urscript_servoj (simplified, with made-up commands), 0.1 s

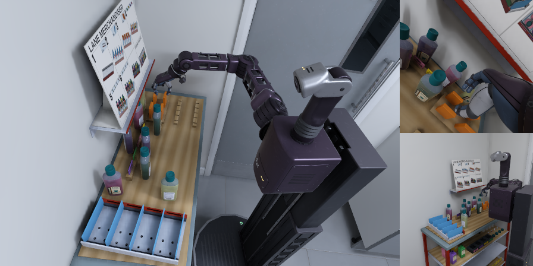R joints 119 93 -118 94 82 -54 8, 442 -500 208, 0 -2 -100, 100 -10 0, 36, tips 13 15 104, 20 64 105, 5 63 105, -8 34 56, -18 33 51. Torso joints 743. Base. Camera 447 432 954, -15 -66 -73, -99 10 12
servoj([2.0731, 1.6299, -2.0659, 1.6386, 1.4332, -0.9364, 0.1417])
rq_move(140)
set_thumb([0.013, 0.015, 0.104])
set_index([0.020, 0.064, 0.105])
set_middle([0.005, 0.063, 0.105])
set_ring([-0.008, 0.034, 0.056])
set_little([-0.018, 0.033, 0.051])
set_torso([0.743])
set_base([0.000, 0.000, 0.0000])

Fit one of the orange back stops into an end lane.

servoj([1.9969, 1.5971, -2.1232, 1.5233, 1.4827, -0.7971, 0.1285])
set_ring([-0.008, 0.034, 0.055])
set_little([-0.018, 0.033, 0.050])
set_base([0.000, 0.000, 0.0003])
